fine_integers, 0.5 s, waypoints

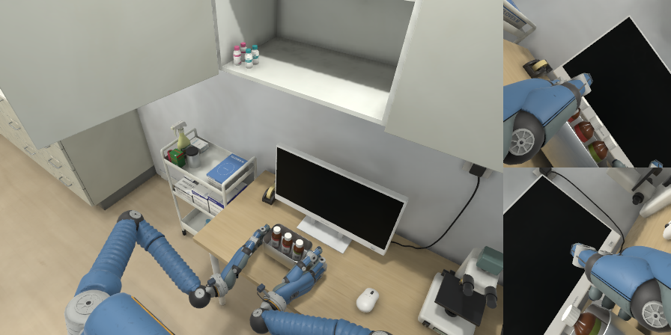R 698 -3 107, 79 60 -8, 60 -80 -1, 0, tips 106 152 127, 41 129 167, 8 136 177, -24 126 168. L 603 35 109, 57 -82 -4, -82 -57 -1, 46, tips 92 -165 119, 47 -229 154, 8 -246 162, -31 -232 154. Camera 3 -360 1268, 57 47 -67, 61 -79 -3
69782,-298,10671,-19297,-6399,-17761,0,10599,15243,12731,4066,12941,16744,798,13599,17711,-2356,12640,16818,60281,3488,10945,16787,-8901,16241,4613,9182,-16508,11878,4704,-22870,15435,792,-24551,16188,-3050,-23150,15432

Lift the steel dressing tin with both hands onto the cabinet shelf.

69949,-105,13951,-18920,-6445,-17537,0,10596,15244,12731,4064,12929,16738,897,12900,17711,-2333,11918,16921,60358,1333,14350,16243,-9146,15958,3073,9156,-16517,11879,4698,-22855,15373,899,-23387,17441,-2834,-22029,16681
